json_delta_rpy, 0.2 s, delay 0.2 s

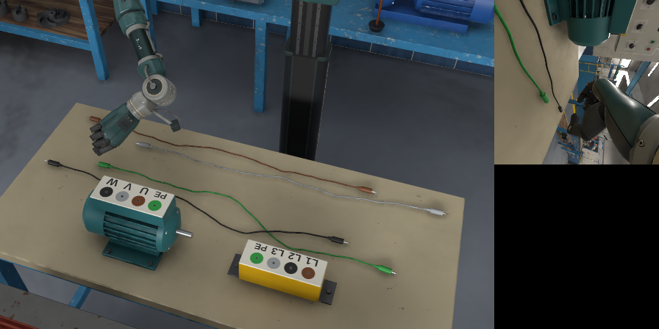R 511 -446 89, -2 -79 -62, 100 -4 1, 13, tips 17 27 106, 17 67 107, 6 43 74, -10 40 66, -21 39 60. Base. Camera 1405 207 1163, -64 -18 -75, -27 96 0

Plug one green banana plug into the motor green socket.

{"arm": {"position": {"x": 2.5, "y": -0.1, "z": -16.6}}}
